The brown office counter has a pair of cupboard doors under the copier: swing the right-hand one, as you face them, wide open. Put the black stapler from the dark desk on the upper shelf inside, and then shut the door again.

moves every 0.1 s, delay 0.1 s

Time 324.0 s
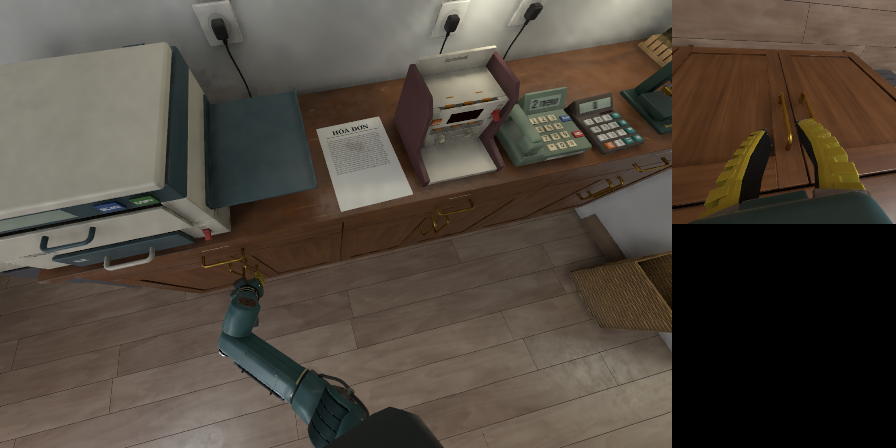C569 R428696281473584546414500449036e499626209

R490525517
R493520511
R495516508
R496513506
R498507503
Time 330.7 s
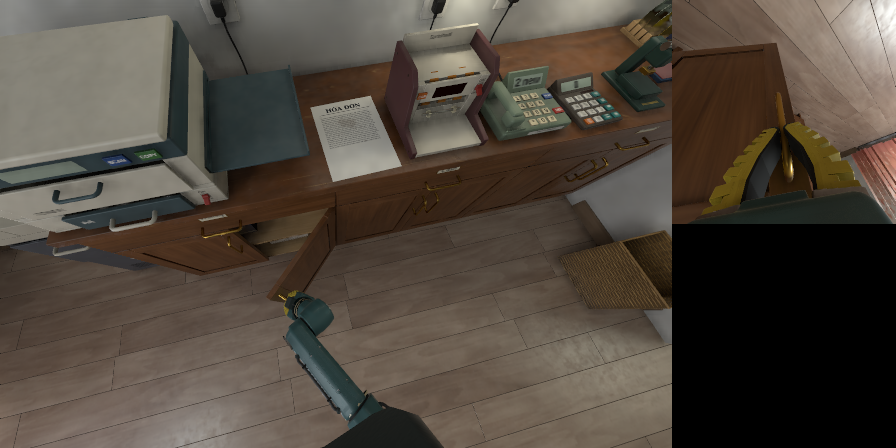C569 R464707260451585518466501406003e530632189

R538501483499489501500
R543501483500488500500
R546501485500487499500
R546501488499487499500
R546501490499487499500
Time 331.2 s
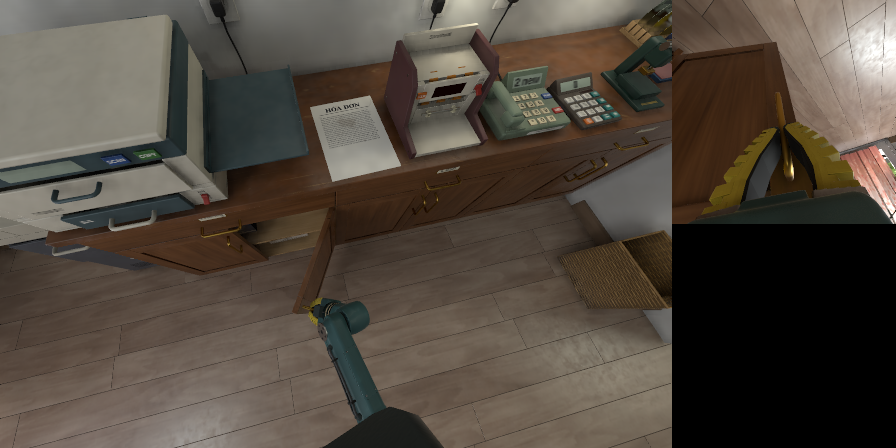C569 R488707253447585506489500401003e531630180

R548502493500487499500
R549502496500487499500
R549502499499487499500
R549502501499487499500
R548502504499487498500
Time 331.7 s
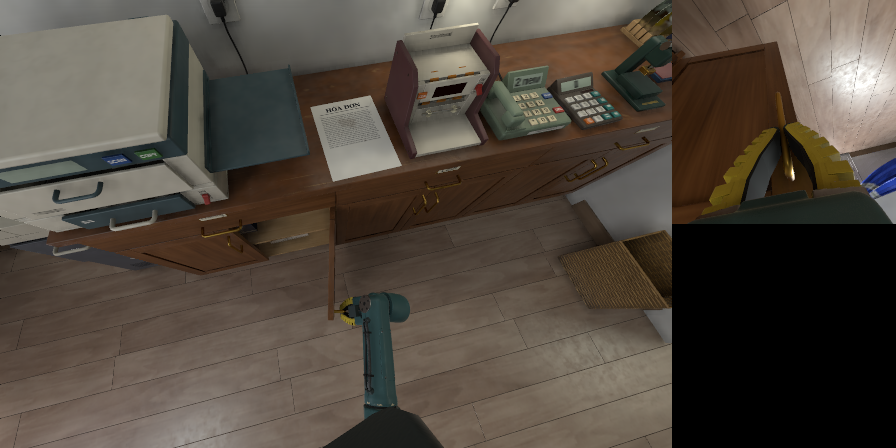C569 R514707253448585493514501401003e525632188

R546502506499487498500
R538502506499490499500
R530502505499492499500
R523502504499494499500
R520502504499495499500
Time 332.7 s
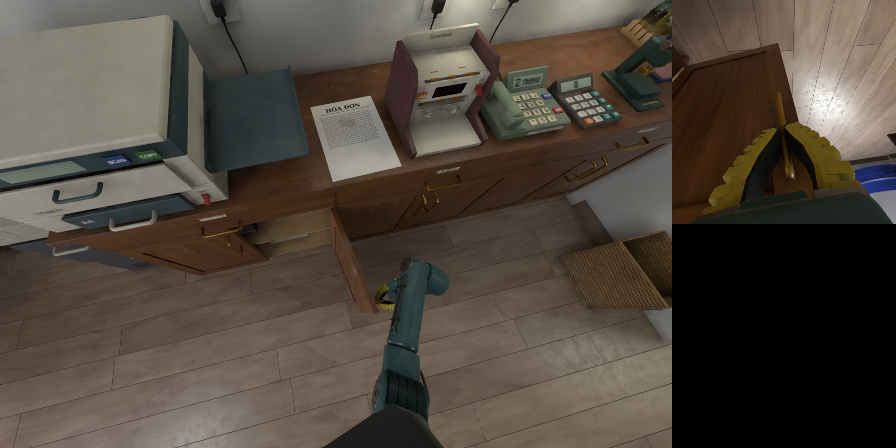C569 R542707262453586479542501409003e532629214

hold
hold
hold
R502502496499500500532
hold
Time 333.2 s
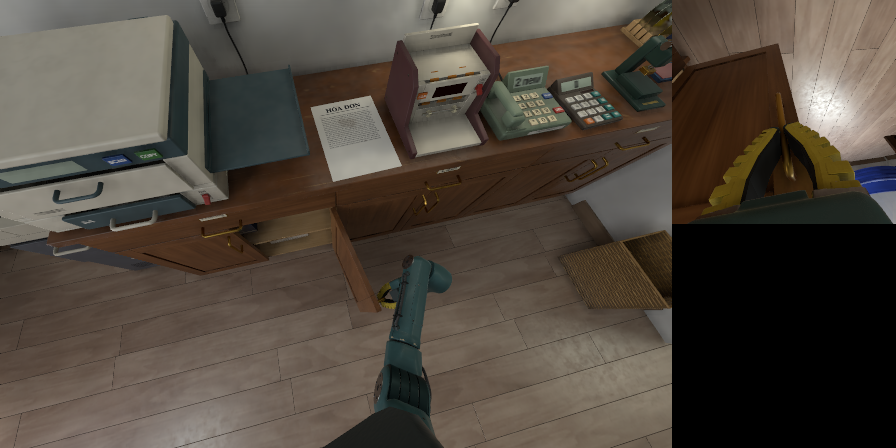C569 R543707262453586479542501409003e533629215

hold
hold
hold
hold
R501498500
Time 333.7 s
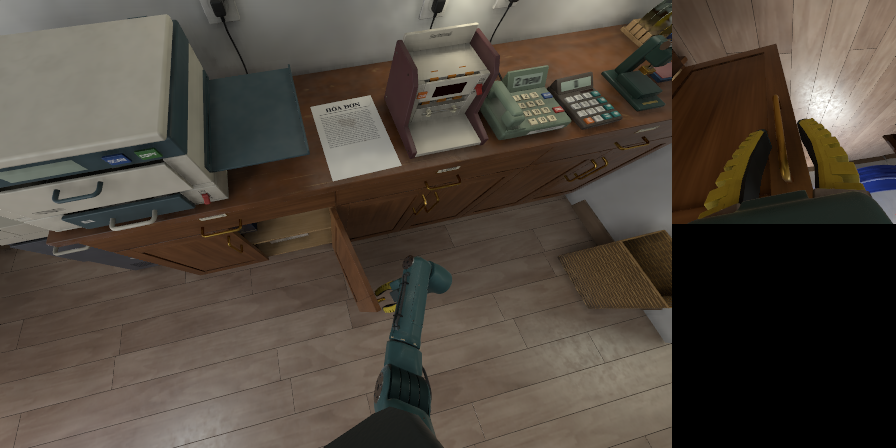C569 R543707261453586478542500409039e533629215

R504492502
R508484505
R509475507501500498500
R507467508502500495500
R498459508504500490500
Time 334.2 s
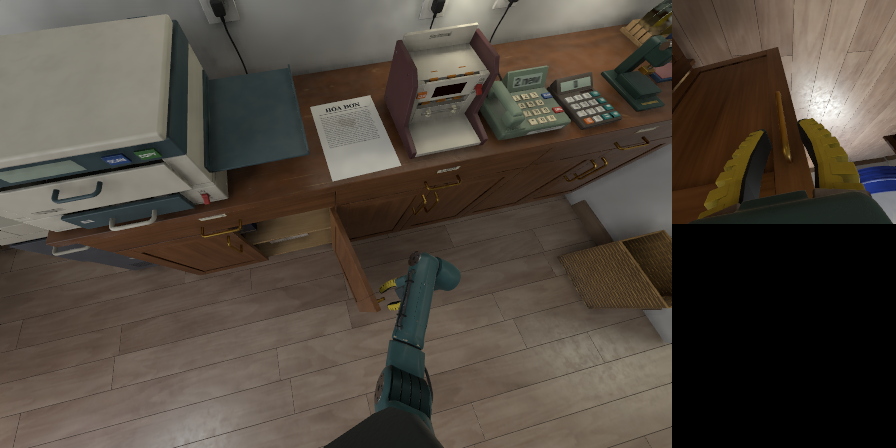C569 R546696264457588480542500409039e532629213

R488453509506501486500
R480452510507499484500
R475455511508496484500
R466460515509491486500
R457465517509484488500
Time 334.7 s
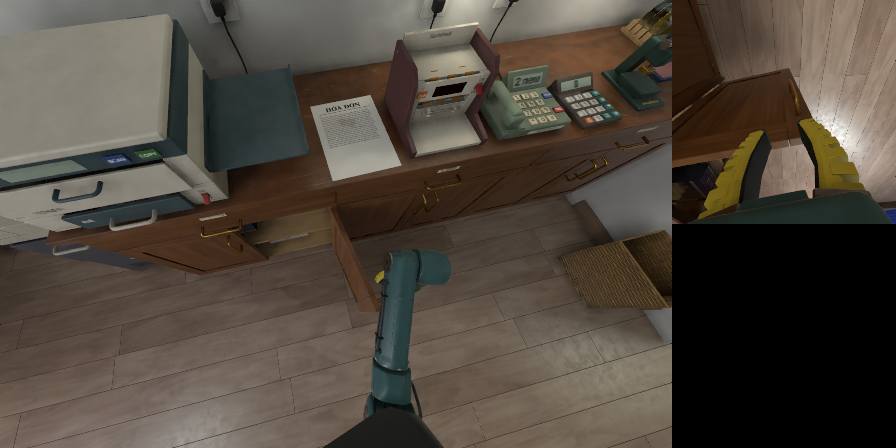C569 R535672270485599493547501412039e526629203

R448473518509478490500
R442480517509474492500
R439482512508473494500
R438482506508473495500
R438482501509474496500
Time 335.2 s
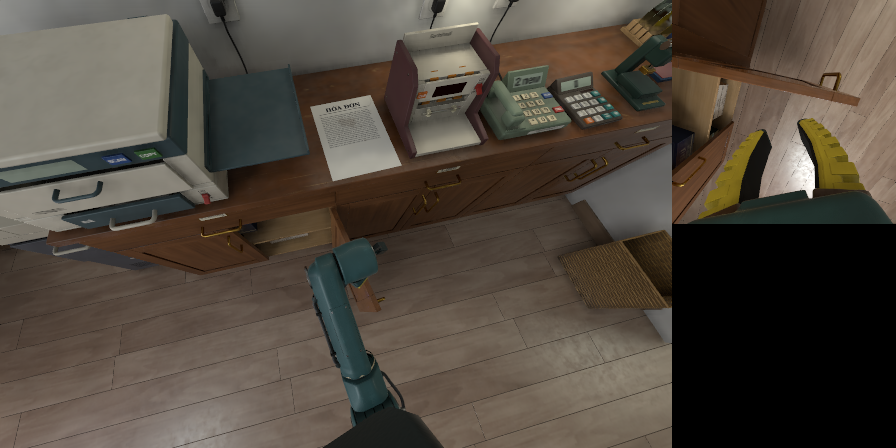C569 R504659278501600507582503443039e520628205

R438482496509475497500
R439482491509476498500
R440482486509476498500
R441481481509476499500
R443480476509477499500
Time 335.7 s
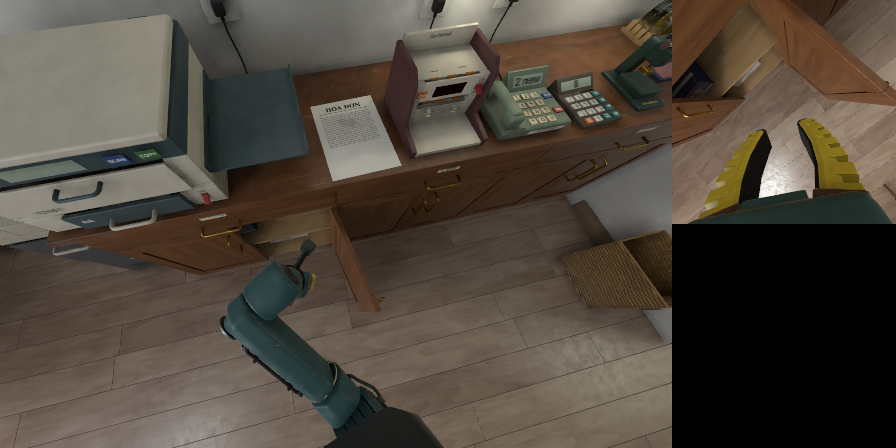C569 R472649272500597525599504486039e513627205

R446480472509477500500
R447481468508478501500
R450480464508479501500
R453479461508478501500
R457480457508479502500
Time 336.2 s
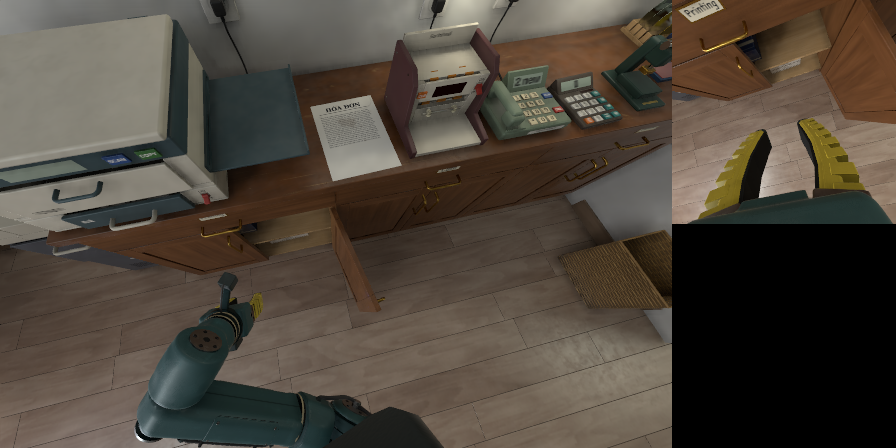C569 R444638254487592538596502527039e506625200

R460480455508480503500
R464481457507481503500
R468484462505484502500e487499490
R477489472504488501500
R486492483503492501500
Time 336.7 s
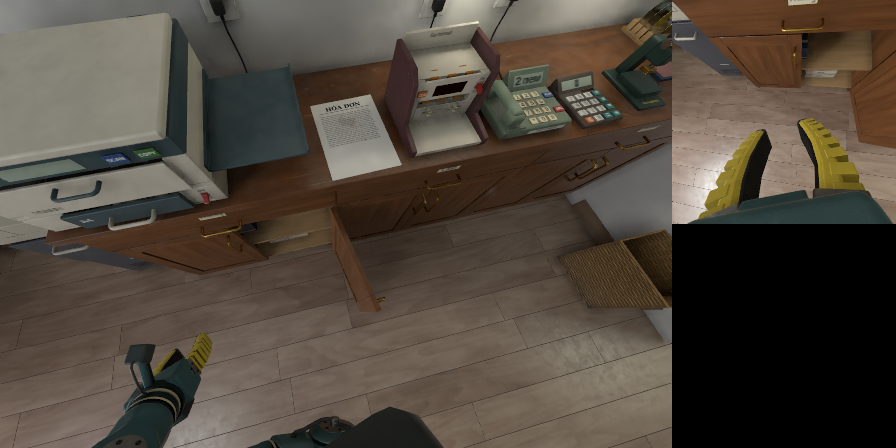C569 R426628233471586543583500555039e500623194

R494496492
hold
hold
hold
R500500500e500499501
R500497500e500497501
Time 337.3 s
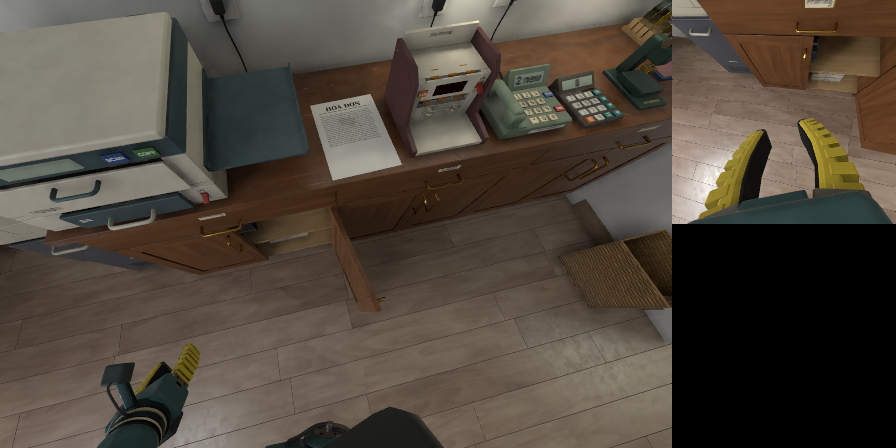C569 R424627230469585543581500558039e499623194

R500492500e500492501
R500486500e499488501
R499482500e497485501
R500482500e497485501
R500486500e499487501
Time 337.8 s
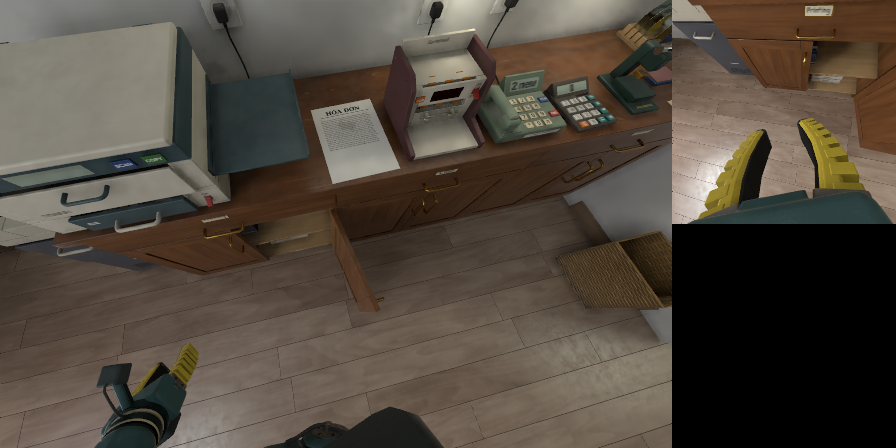C569 R424625230469585542581500558039e499622194

R500489500e500488501
R500489500e501488501
R500488500e501487501
R500486500e500486501
R500485500e499486501
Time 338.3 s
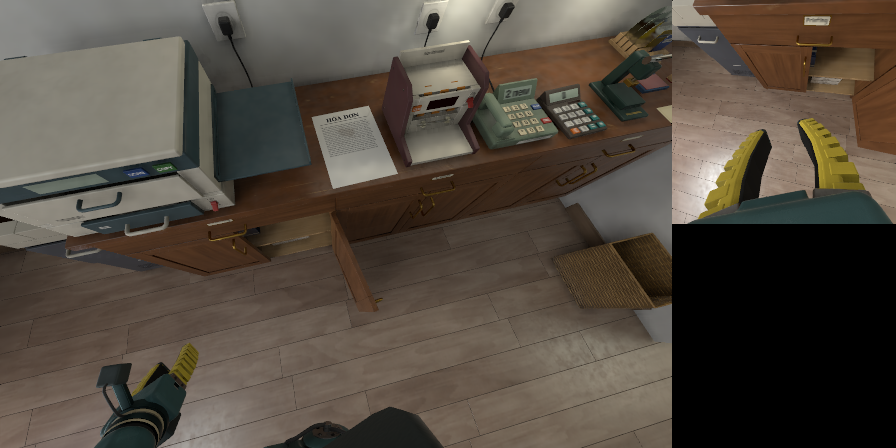C569 R424625230469585543581500558039e499622194

R500487500e500487501
R500488500e500488501
R500489500e500488501
R500487500e500488501
R500488500e500488501
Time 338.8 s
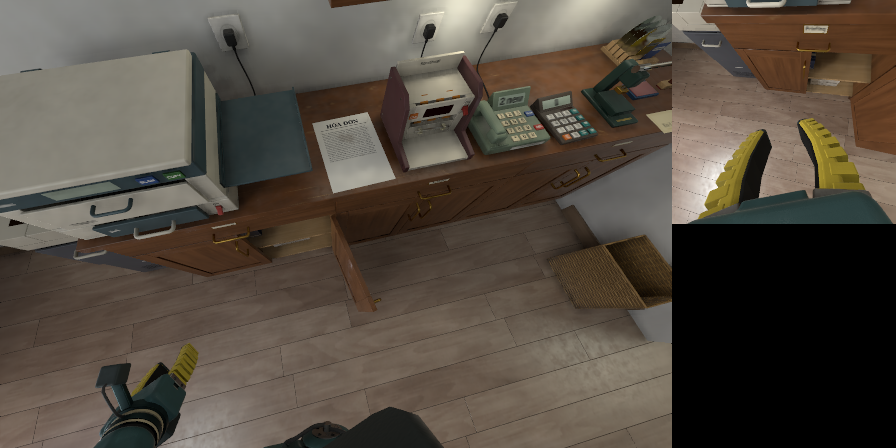C569 R424625230469585543581500558039e499622194

R500489500e501488501
R500488500e500487501
R500486500e500487501
R500486500e499487501
R500488500e500488501
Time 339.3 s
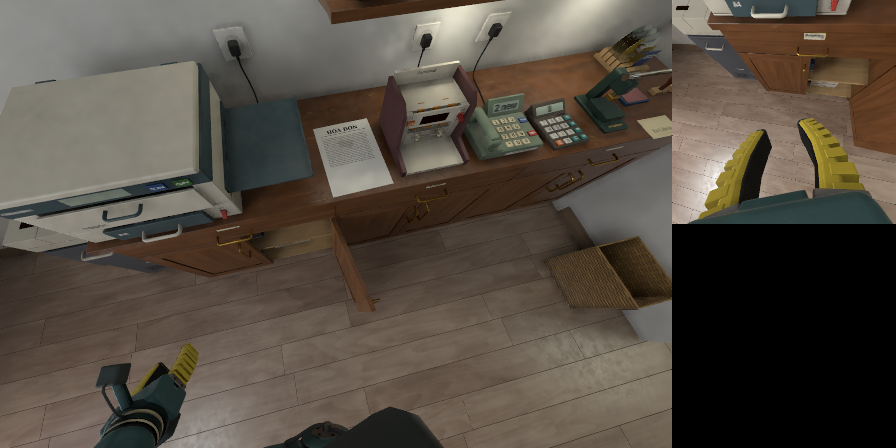C569 R424625230469585543581500558039e498622194

R500488500e500488501
R500488500e500488501
R500489500e501488501
R500488500e500488501
R500488500e500488501
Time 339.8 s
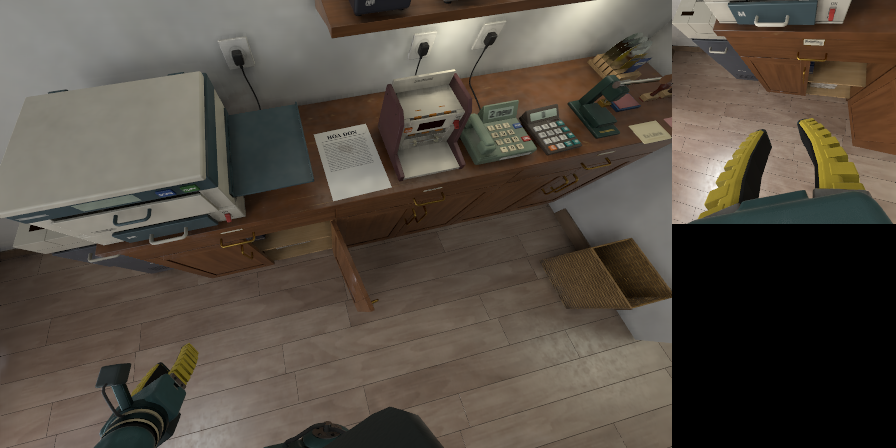C569 R424625231469585543581500558039e499622194

R500488500e500488501
R500488500e500488501
R500488500e500488501
R500488500e500488501
R500489500e500488501
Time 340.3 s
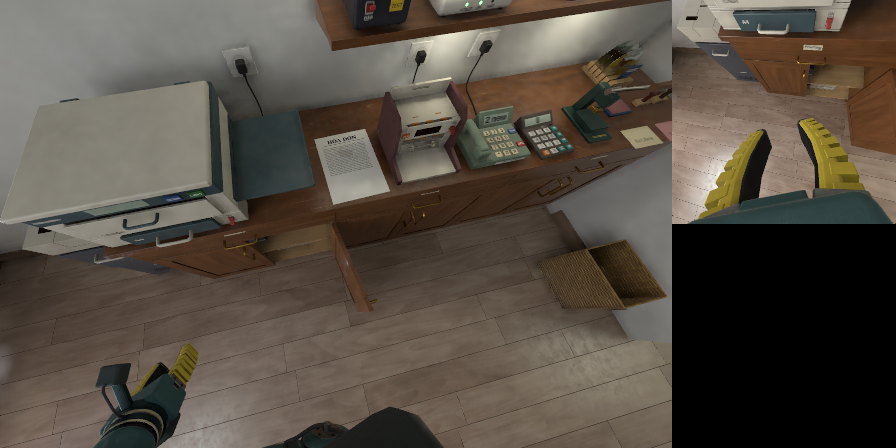C569 R424625231469585543581500558039e499622194

R500489500e501489501
R500492500e502490501
R500497500e503493501
hold
hold
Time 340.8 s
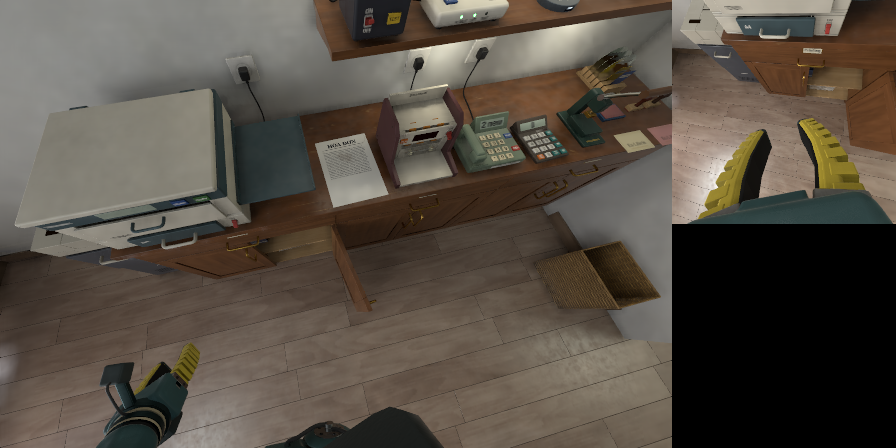C569 R424627231470585543581500558039e499623194

hold
hold
B500500501
B498501504
B496501510
B494501516
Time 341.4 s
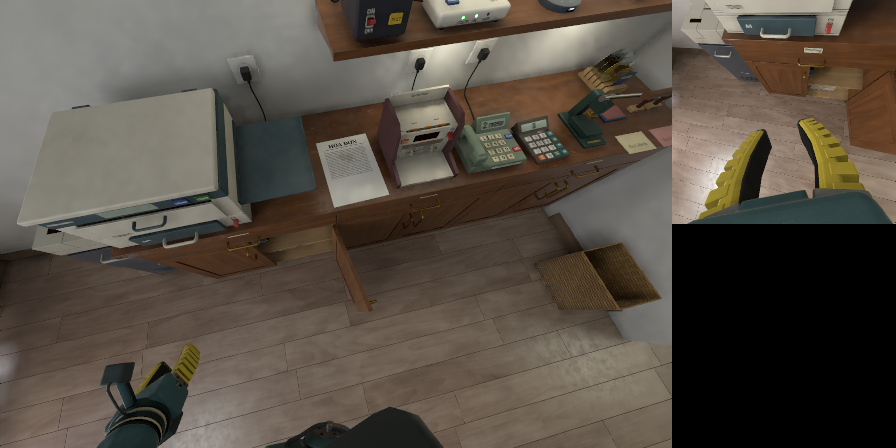C569 R424627231469585542581500558039e500622194

B492502522
B489504528
B487505533
B485505538
B482506544
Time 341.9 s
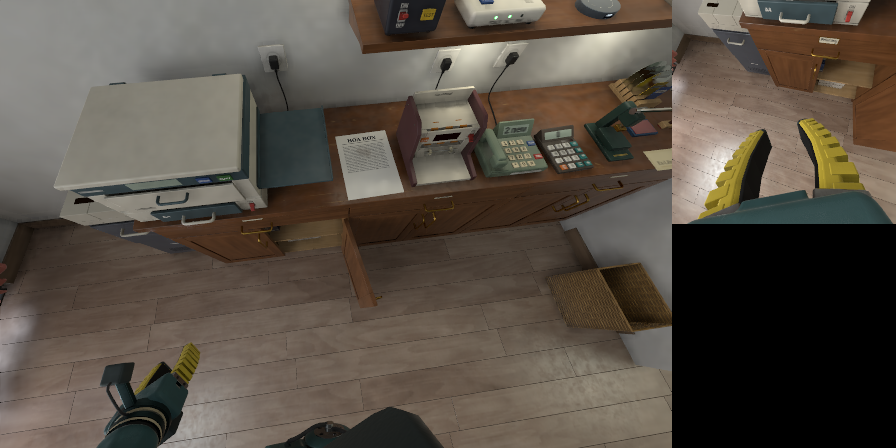C569 R424627231469585543581500558039e499622194

B479508549
B477510553
B475513558
B473516562
B470518566
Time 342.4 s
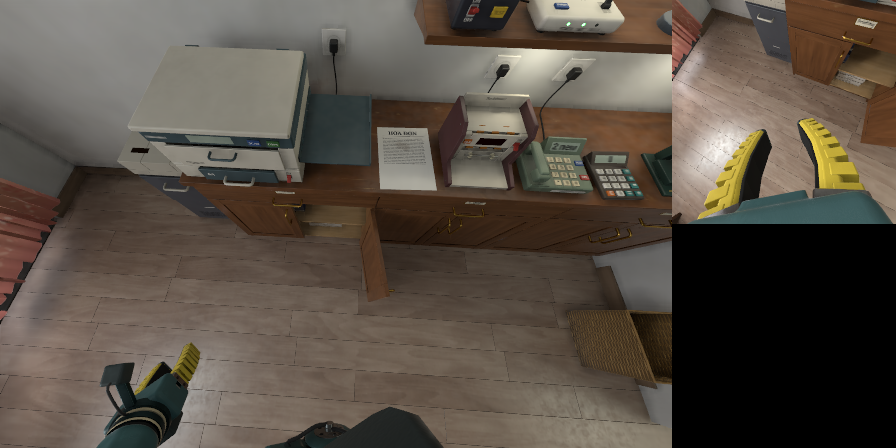C569 R424627231469585543581500558039e499622194

B468520570
B468524573
B468528576
B467532578
B467535580
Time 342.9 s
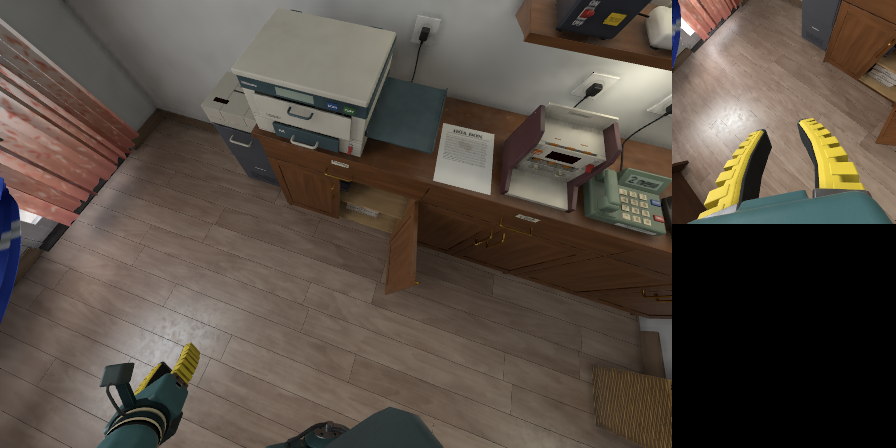C569 R424627231470585543582500558039e499622194

B468538582
B471541583
B473544584
B475546584
B477547585
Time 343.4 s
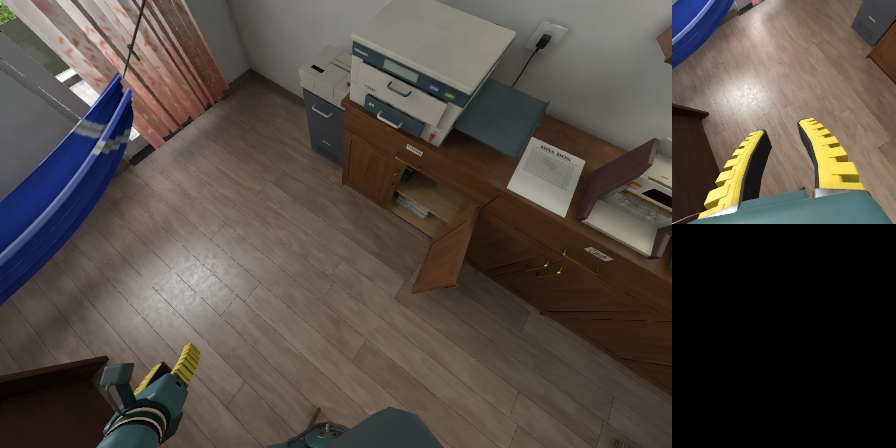C569 R424627230470585543582500558039e499622194

B481548584
B485548583
B488548582
B492547581
B495545579
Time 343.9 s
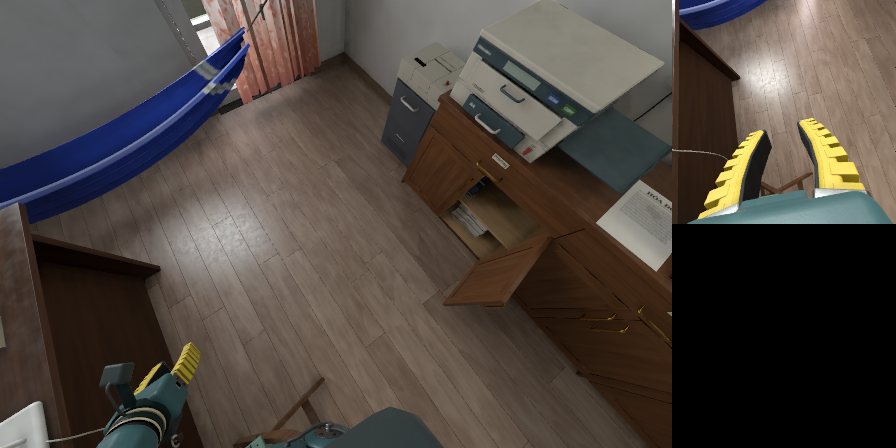C569 R424627230470585543582500558039e499622194

B498543576
B500541573
B502538570
B505534567
B506531563
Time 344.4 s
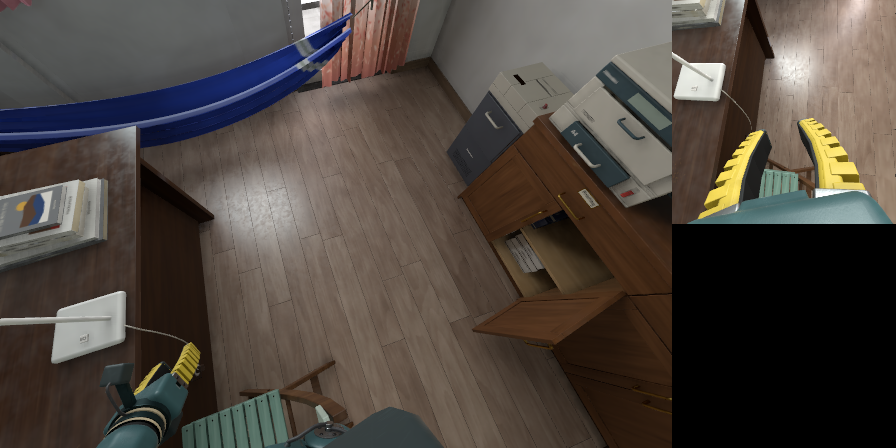C569 R424627230470585543582500558039e499622194

B506528559
B506524554
B507521549
B507518545
B506515540
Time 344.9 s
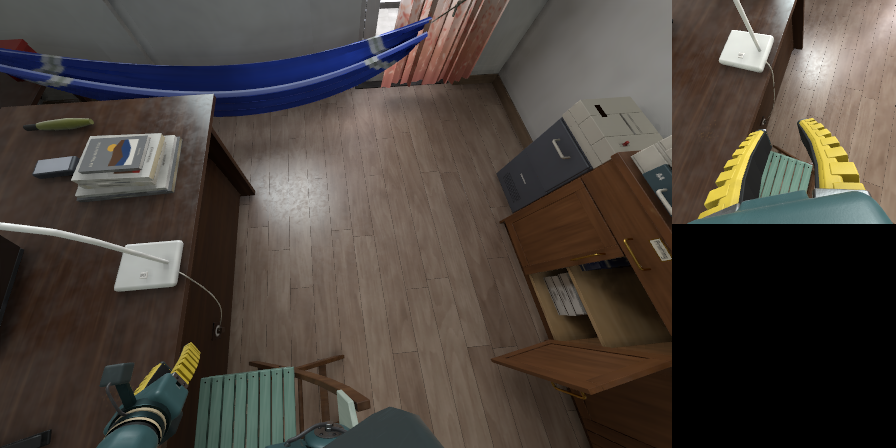C569 R424627231470585543582500558039e499622194

B506512534
B505510528
B504508523
B503506517
B502504511
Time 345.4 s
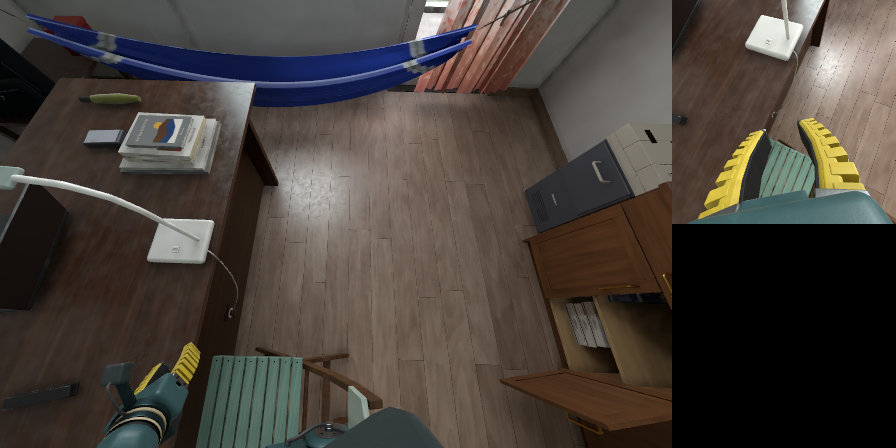C569 R424627231470585543582500558039e499622194

B501502505
hold
hold
hold
hold
hold
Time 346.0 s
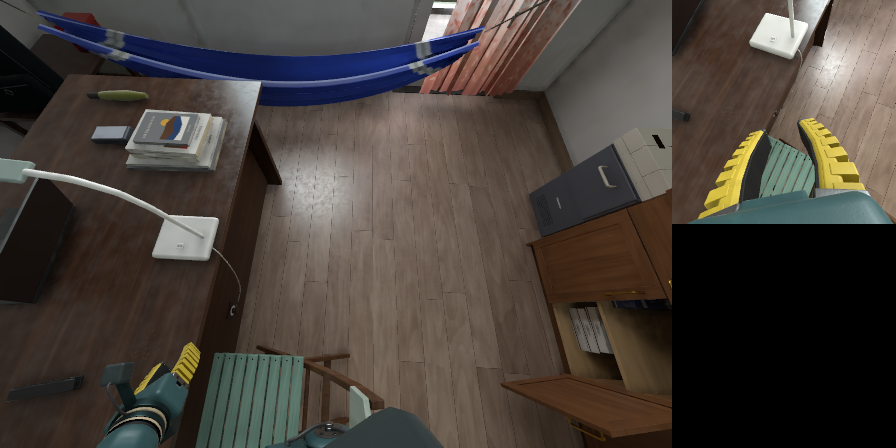C569 R424627231469585543581500558039e499622194

B503504506
B509514519
B516526536
B523537551
B529543561
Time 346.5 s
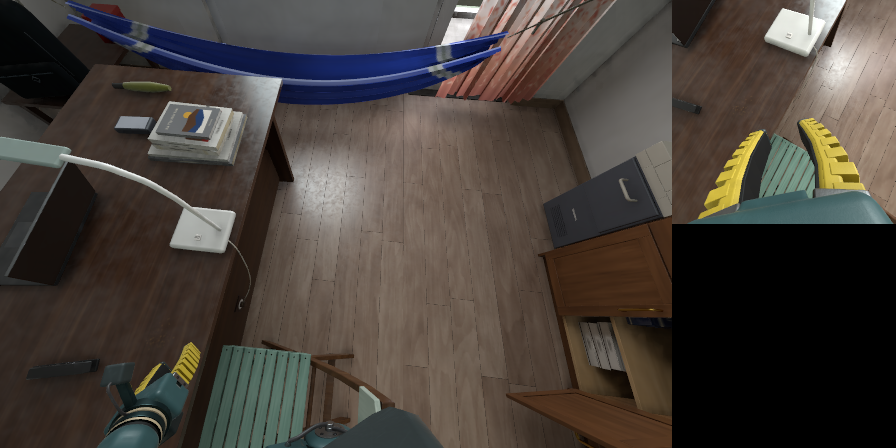C569 R424627230469585543581500558039e499622194

B534545566
B535543565
B534537559
B529529549
B521520535
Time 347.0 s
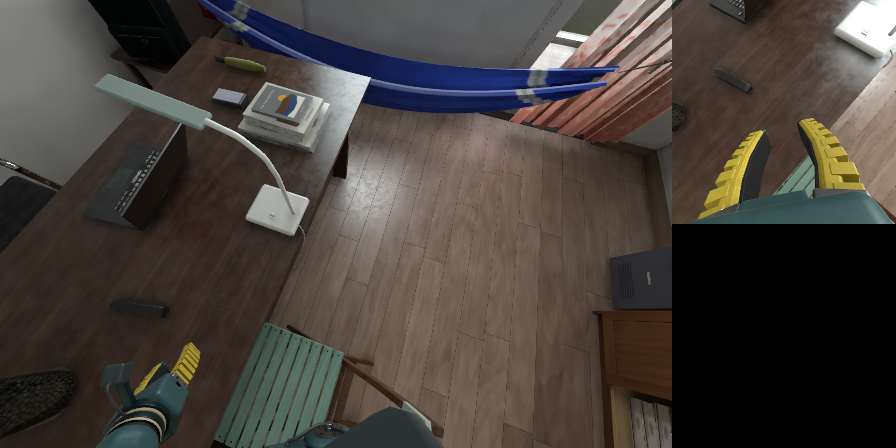C569 R424627231470585543582500558039e500623194

B511509518
hold
hold
hold
hold
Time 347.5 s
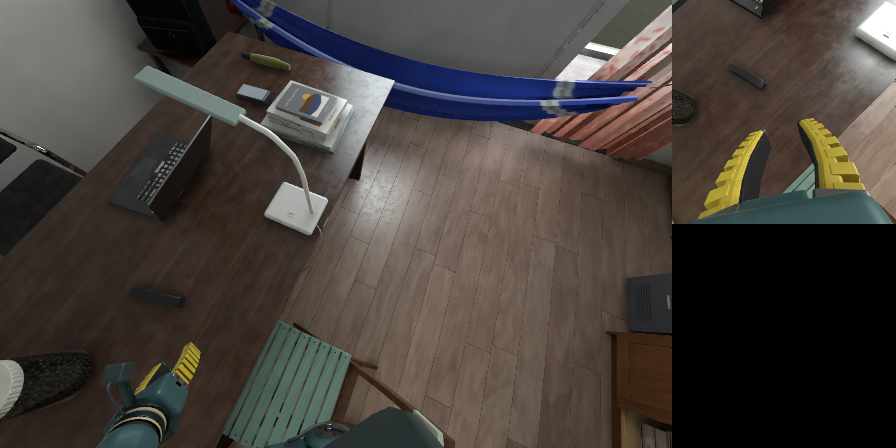C569 R424627231470585543581500558039e499622194

hold
R500500500500501500533
R498501501498505503500
R495503502495510506500
R492505503491517510500
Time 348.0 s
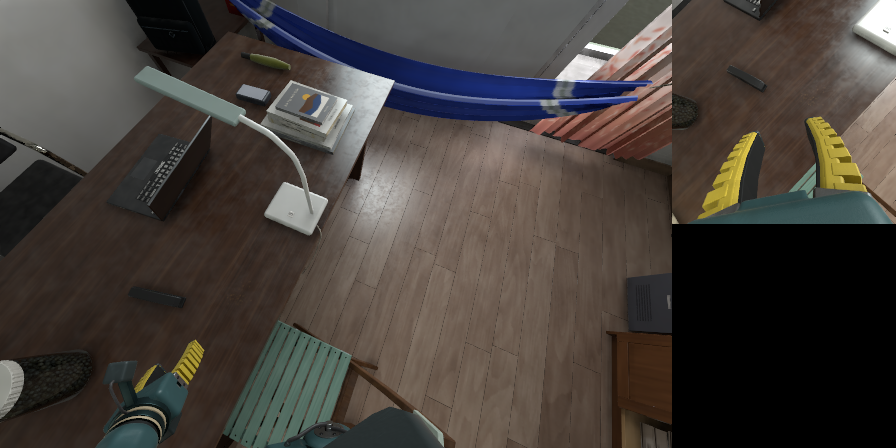C569 R423627231469585542586506551068e499622194

R488506504488524515500
R486508505485531518500
R485510506483535520500
R484510507482537520500
R485510506480537520500
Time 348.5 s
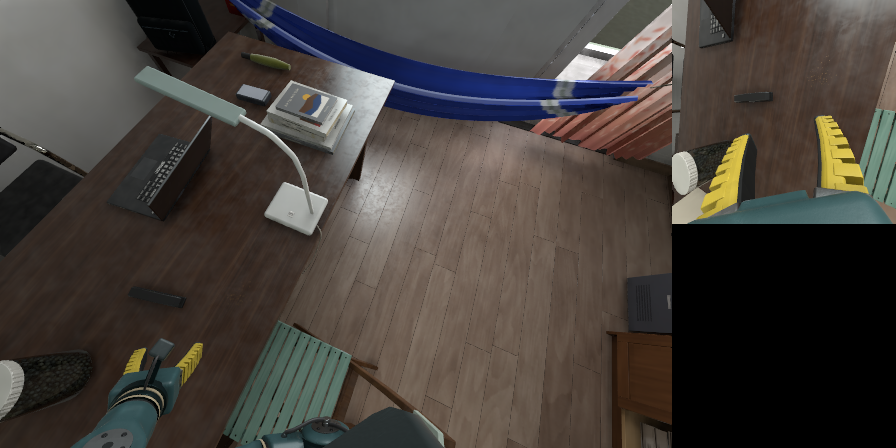C569 R416632234464586537590542490072e497623196

R485510506479537520500
R486510506479537520500
R486510506479537519500
R487510506478537518500
R488509507477537518500
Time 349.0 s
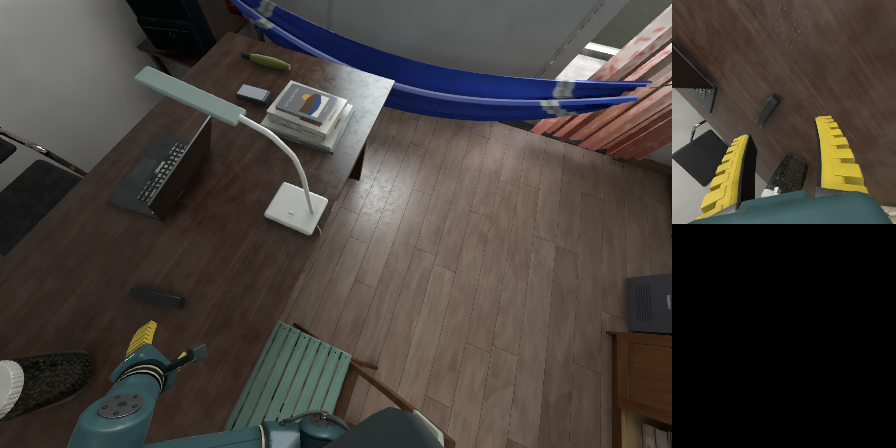C569 R408638237457585531539548421072e495623198

R489510507477537517500
R489510506476536516500
R489509506475536516500
R490509507475536516500
R491509507475536515500
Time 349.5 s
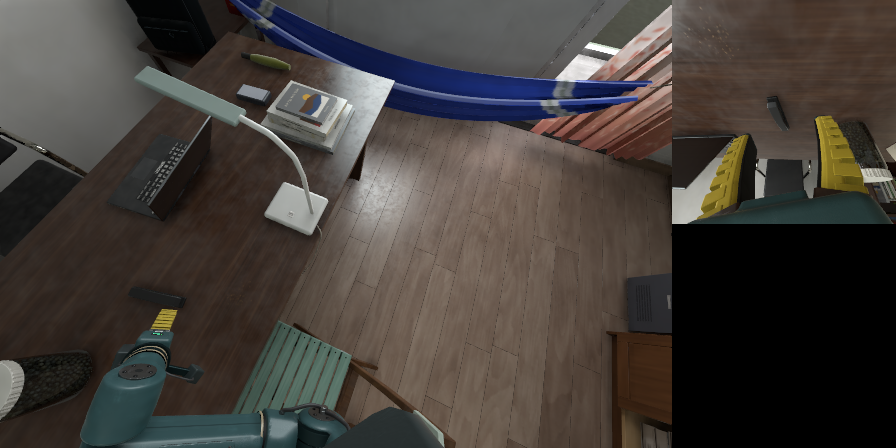C569 R402643241450583525465507407072e494623200

R491508507474536514500
R491508507474536514500
R492509508473536514500
R493509507472535514500
R493507508472535513500
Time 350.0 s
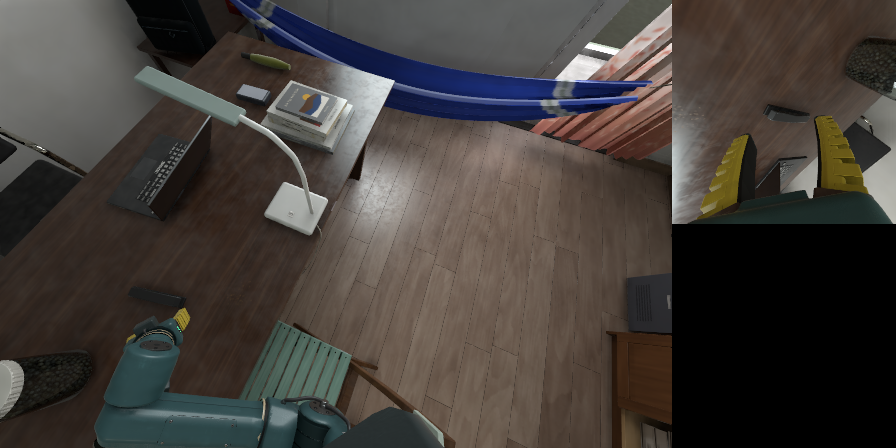C569 R397648245443580519421454459072e494623202

R493507508472535512500
R493507508472535512500
R494507509471535512500
R495507509470534512500
R495507510470534512500
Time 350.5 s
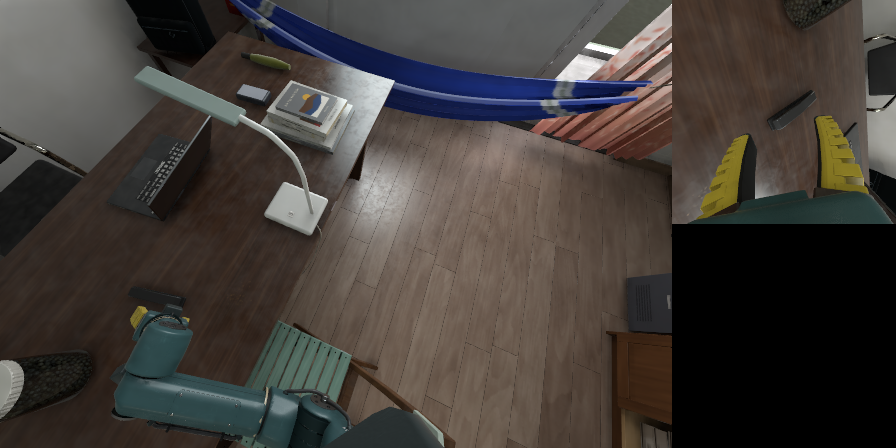C569 R393652250437576516435437542072e494623205

R496507509470534511500
R497506509470533511500
R497506510469533511500
R497506510469532511500
R497504510473528510500
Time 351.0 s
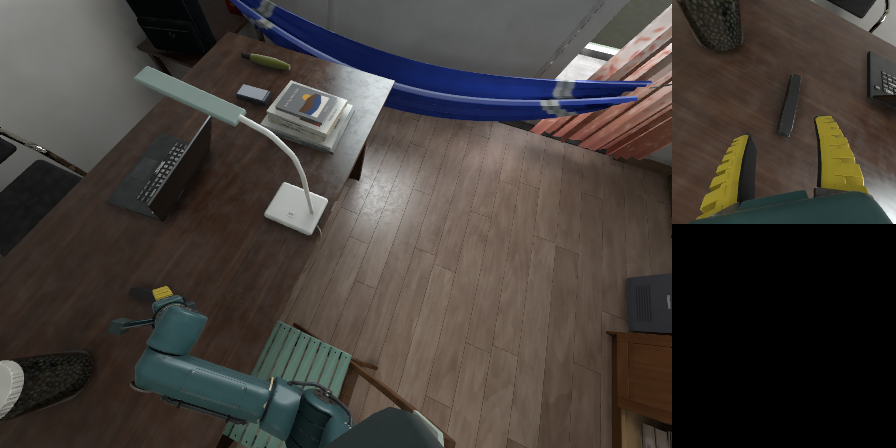C569 R391655255431571514491472596072e494623207

R499504508477523508500
R500503505484517505500
R500503503490511503500
R499502501495505502500
hold
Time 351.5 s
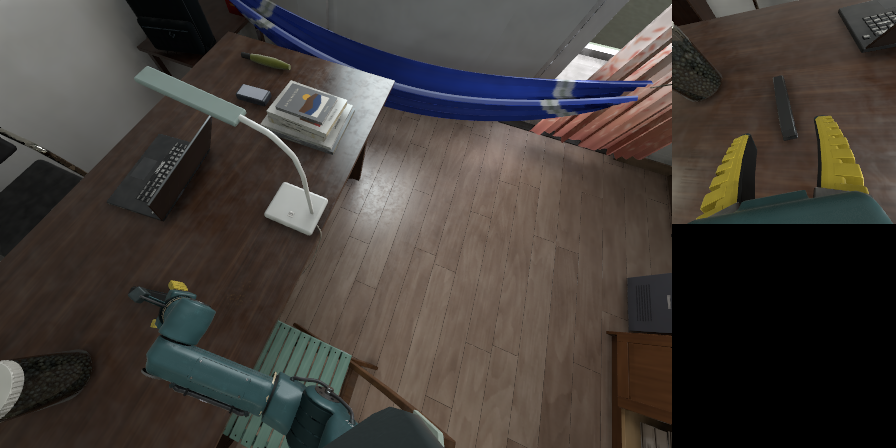C569 R391657258428568515520500598072e494623207

hold
hold
hold
hold
R501500500
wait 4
B507505500
